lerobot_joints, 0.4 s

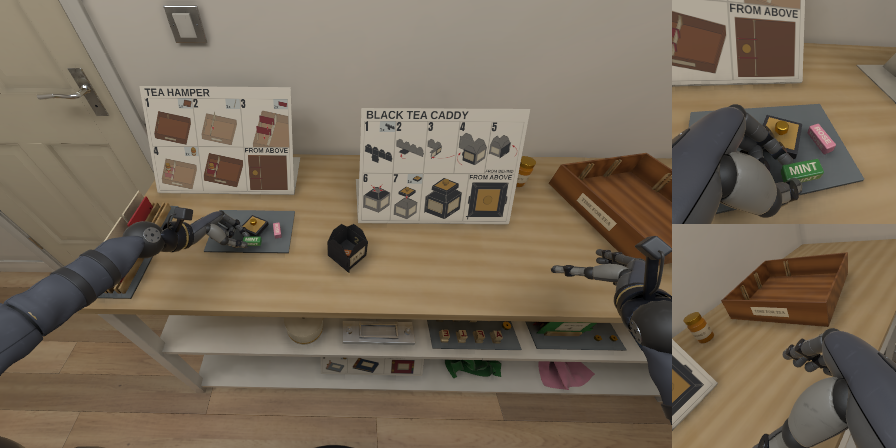R joints -8 38 10 117 11 -57 97, 538 -420 143, 70 32 -64, 42 -91 0, 94, tips 15 -8 124, 21 101 126, 4 101 126, -12 102 121, -28 101 104. L joints 23 55 -38 81 98 -28 12, 586 306 42, 11 -70 -71, -99 -16 0, 5, tips 15 -32 124, 16 -61 125, 7 -44 69, -10 -40 61, -21 -40 55. Torso joints 729. Camera 129 11 639, 67 9 -74, 13 -99 0
{"right_j1.pos": -8.2, "right_j2.pos": 38.1, "right_j3.pos": 9.5, "right_j4.pos": 117.0, "right_j5.pos": 10.8, "right_j6.pos": -56.7, "right_j7.pos": 97.0, "right_grip.pos": 98, "right_thumb_x.pos": 14.8, "right_thumb_y.pos": -7.8, "right_thumb_z.pos": 124.3, "right_index_x.pos": 21.0, "right_index_y.pos": 101.5, "right_index_z.pos": 125.6, "right_middle_x.pos": 3.7, "right_middle_y.pos": 101.1, "right_middle_z.pos": 125.5, "right_ring_x.pos": -12.3, "right_ring_y.pos": 102.0, "right_ring_z.pos": 121.4, "right_little_x.pos": -27.8, "right_little_y.pos": 101.0, "right_little_z.pos": 104.1, "left_j1.pos": 23.4, "left_j2.pos": 54.7, "left_j3.pos": -38.0, "left_j4.pos": 80.7, "left_j5.pos": 97.7, "left_j6.pos": -28.4, "left_j7.pos": 11.6, "left_grip.pos": 6, "left_thumb_x.pos": 14.7, "left_thumb_y.pos": -31.8, "left_thumb_z.pos": 124.4, "left_index_x.pos": 15.6, "left_index_y.pos": -60.6, "left_index_z.pos": 125.5, "left_middle_x.pos": 6.6, "left_middle_y.pos": -43.7, "left_middle_z.pos": 69.3, "left_ring_x.pos": -9.5, "left_ring_y.pos": -40.4, "left_ring_z.pos": 61.3, "left_little_x.pos": -20.8, "left_little_y.pos": -39.7, "left_little_z.pos": 55.4, "t1.pos": 729.2}

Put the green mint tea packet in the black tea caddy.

{"right_j1.pos": -8.2, "right_j2.pos": 38.1, "right_j3.pos": 9.5, "right_j4.pos": 116.9, "right_j5.pos": 10.9, "right_j6.pos": -56.7, "right_j7.pos": 97.0, "right_grip.pos": 97, "right_thumb_x.pos": 14.8, "right_thumb_y.pos": -7.8, "right_thumb_z.pos": 124.6, "right_index_x.pos": 20.9, "right_index_y.pos": 101.6, "right_index_z.pos": 125.7, "right_middle_x.pos": 3.7, "right_middle_y.pos": 101.2, "right_middle_z.pos": 125.5, "right_ring_x.pos": -12.3, "right_ring_y.pos": 102.1, "right_ring_z.pos": 121.4, "right_little_x.pos": -28.0, "right_little_y.pos": 100.8, "right_little_z.pos": 104.4, "left_j1.pos": 33.9, "left_j2.pos": 57.9, "left_j3.pos": -45.8, "left_j4.pos": 96.0, "left_j5.pos": 66.1, "left_j6.pos": -36.0, "left_j7.pos": 47.0, "left_grip.pos": 0, "left_thumb_x.pos": 15.0, "left_thumb_y.pos": -38.7, "left_thumb_z.pos": 122.8, "left_index_x.pos": 16.3, "left_index_y.pos": -54.1, "left_index_z.pos": 124.3, "left_middle_x.pos": 6.6, "left_middle_y.pos": -43.7, "left_middle_z.pos": 66.3, "left_ring_x.pos": -10.5, "left_ring_y.pos": -41.6, "left_ring_z.pos": 58.5, "left_little_x.pos": -20.8, "left_little_y.pos": -40.9, "left_little_z.pos": 52.7, "t1.pos": 729.1}
